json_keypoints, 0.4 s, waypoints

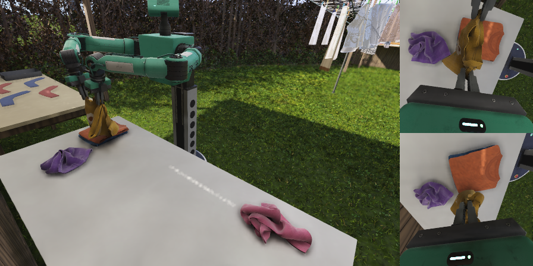R 618 -61 1059, -2 23 -97, -100 -8 0, 7. L 610 70 1063, 2 -22 -98, -100 -8 -1, 7. Base. Camera 1095 1081 1461, -70 -52 -49, -61 79 3
{"right": {"points": [620.8, -87.8, 1176.0, 631.7, -59.6, 1059.0, 605.0, -61.8, 1059.1]}, "left": {"points": [607.6, 96.7, 1180.5, 597.1, 69.3, 1063.4, 623.8, 71.6, 1063.5]}, "base": [0.0, 0.0, 0.000]}

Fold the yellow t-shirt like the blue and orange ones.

{"right": {"points": [621.0, -86.6, 1176.1, 631.8, -58.7, 1059.1, 605.2, -60.8, 1059.2]}, "left": {"points": [608.2, 98.7, 1180.5, 597.3, 71.2, 1063.4, 624.1, 73.0, 1063.6]}, "base": [-7.1, -52.9, 0.015]}
